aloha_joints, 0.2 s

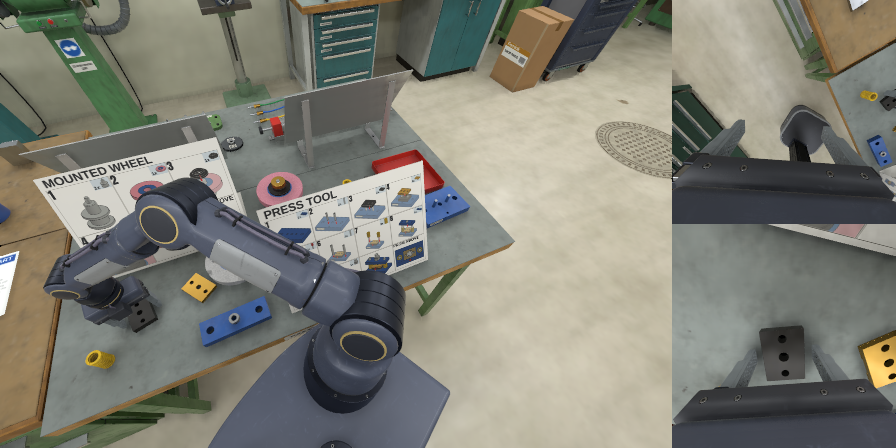R joints -21 77 11 57 -34 60 59, 558 80 16, 0 0 -100, -23 -97 0, 78. L joints 10 5 -22 84 -15 81 -6, 360 481 327, 0 0 -100, 42 -91 0, 110. Torso joints 585. Base. Head -52 55. Camera 18 -55 739, 36 -45 -82, -78 -62 0
[0.174, 0.095, -0.384, 1.459, -0.263, 1.408, -0.098, 1.00, -0.372, 1.351, 0.195, 0.994, -0.601, 1.043, 1.030, 0.71, 0.585, 0.000, 0.000, 0.000, -0.902, 0.954]

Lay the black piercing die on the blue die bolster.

[0.175, 0.095, -0.384, 1.459, -0.263, 1.408, -0.098, 1.00, -0.372, 1.353, 0.195, 0.990, -0.600, 1.047, 1.029, 0.34, 0.585, 0.000, 0.000, 0.000, -0.901, 0.954]
